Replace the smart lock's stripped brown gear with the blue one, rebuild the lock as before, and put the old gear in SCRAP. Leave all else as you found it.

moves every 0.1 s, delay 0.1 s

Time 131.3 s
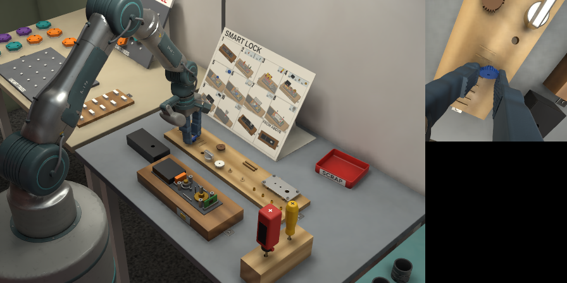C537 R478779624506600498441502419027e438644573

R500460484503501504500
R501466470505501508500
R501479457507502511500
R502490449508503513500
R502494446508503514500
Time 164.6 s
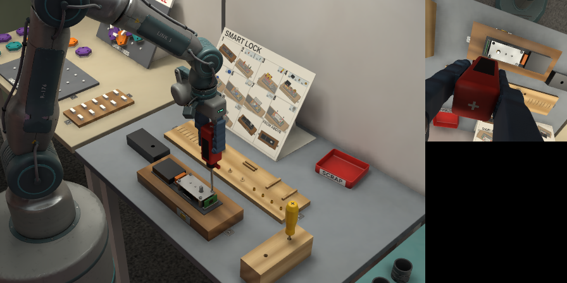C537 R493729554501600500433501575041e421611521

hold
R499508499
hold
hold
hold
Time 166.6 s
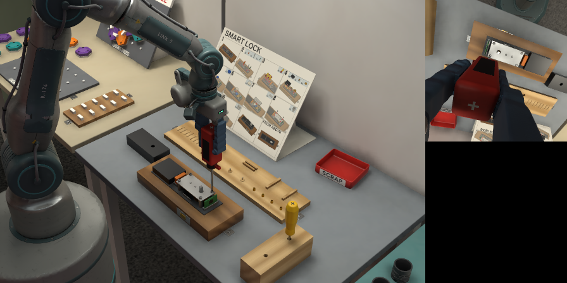C537 R493730554501600500432501573041e422611521

R499503499501501500500
R499500499501500500500
R499494499
R498489500
R494485504500502499500
R488485511500502499500
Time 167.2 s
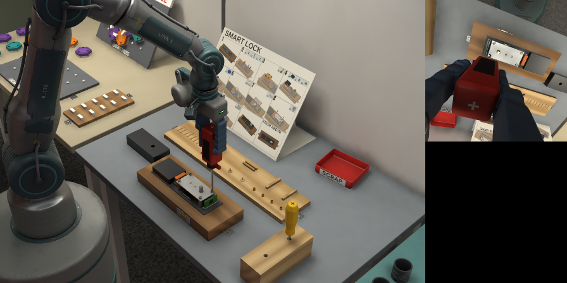C537 R493728554501600501432500573041e421611520

R478493522500501500500
R473497531
R471498533
R473500528
R481502519
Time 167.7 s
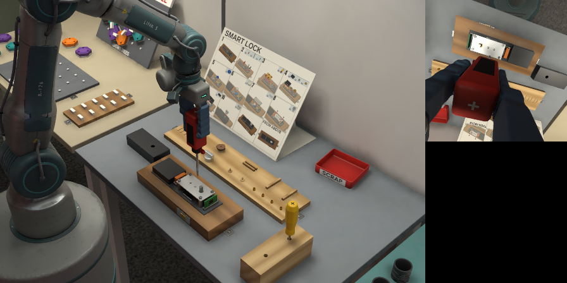C537 R481726567501600500433501574041e415610522

R489504511
R495505504
R498504500
R499501499
hold
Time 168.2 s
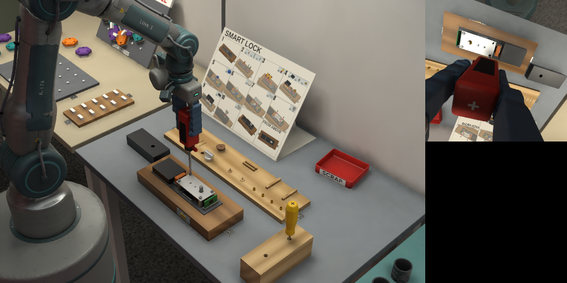C537 R477729571501600501433500574041e414610524

hold
R499503500
R499506499
R499507499
hold
hold
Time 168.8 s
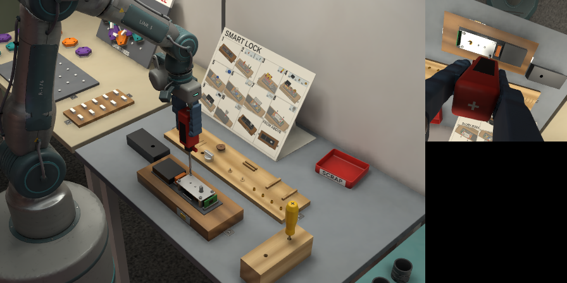C537 R477729571501600500433501574041e415610524

R499507499
hold
hold
R499507499
hold
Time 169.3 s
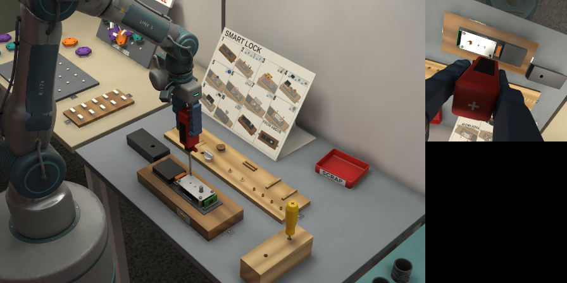C537 R477729571501600500433501574041e415610525

R499507499
hold
R499507499
hold
R499507499
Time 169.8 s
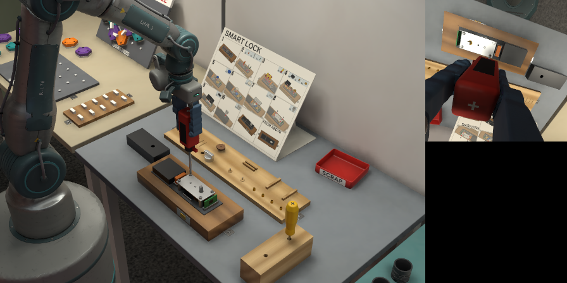C537 R477729572501600500433501574041e415610525

hold
R499508499
hold
hold
hold
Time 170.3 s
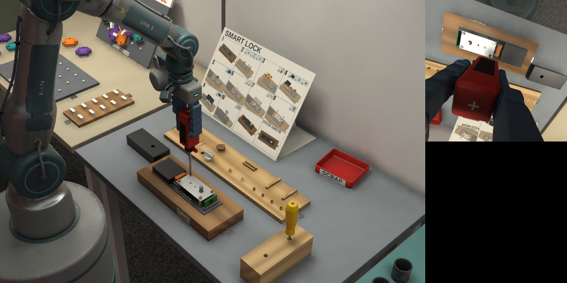C537 R477729572501600500433501574041e415610525

hold
hold
R499508498
hold
hold
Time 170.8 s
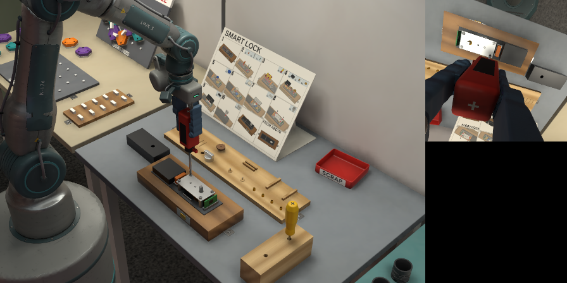C537 R477730572501600500433501574041e415610525

hold
hold
hold
hold
hold
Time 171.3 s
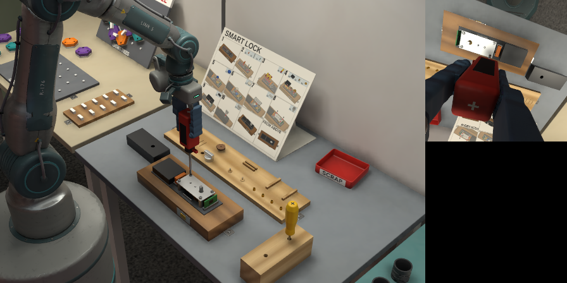C537 R477730571501600500432501574041e415610525

hold
hold
hold
hold
hold
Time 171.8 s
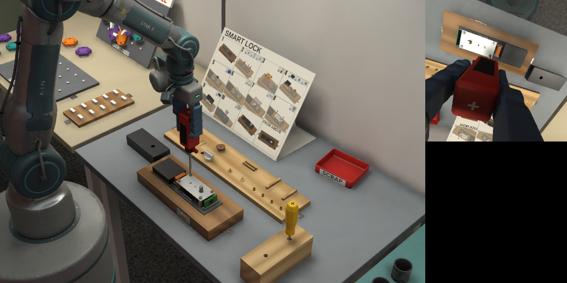C537 R477730571501600500431500573041e416610525

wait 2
R498503499501501500500
R498500499501500500500
R499493499
R497487497501501500500
R489484491501502500500
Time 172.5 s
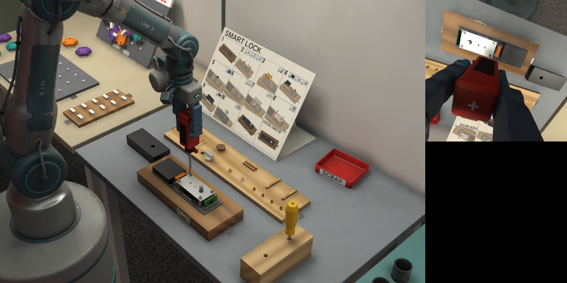C537 R477730571501600500431501573041e415610525

R480488483500502499500
R479498482
R484504487
R492506494
R497505498
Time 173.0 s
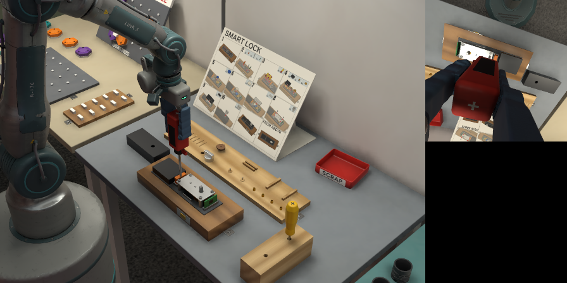C537 R470727565501600501433500574041e407608518

hold
hold
hold
R499502499
R499506499
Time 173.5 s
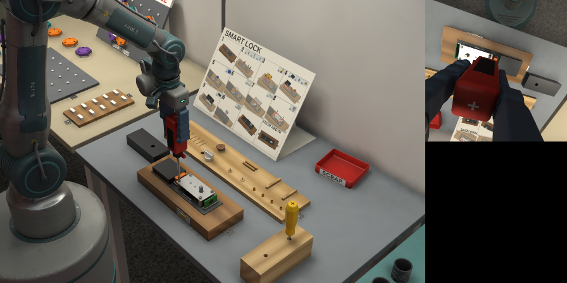C537 R469729564501600500433501574041e407608519

R499507499
hold
hold
hold
R499507499
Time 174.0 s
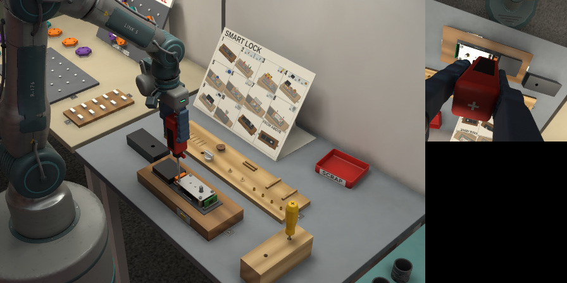C537 R469729565501600500433501574041e408608519

hold
R499507499
hold
hold
R499507498
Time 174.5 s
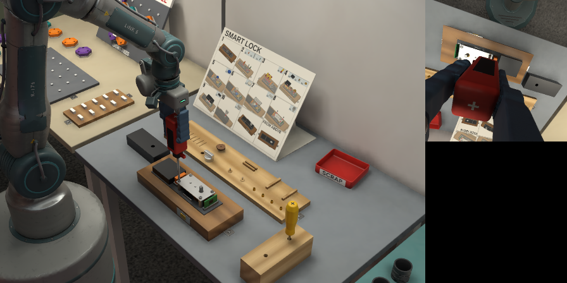C537 R469729565501600500433501574041e408608519

hold
hold
R499507499
R499507499
hold
